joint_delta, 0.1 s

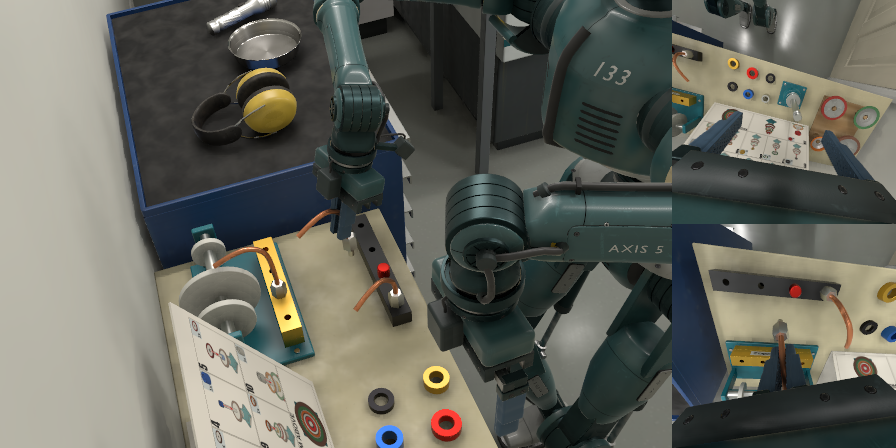R joints 96 32 -99 111 -100 77 -116, 452 -80 141, 23 6 -97, -28 96 -1, 7. L joints -29 130 38 93 124 -91 26, 442 345 339, 0 0 -100, 0 100 0, 110. Torso joints 443. Base. Camera 653 725 997, -16 -68 -71, -94 33 -10

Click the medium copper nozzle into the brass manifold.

R495414502374505505551493 L500500500499500500499500 B500500500
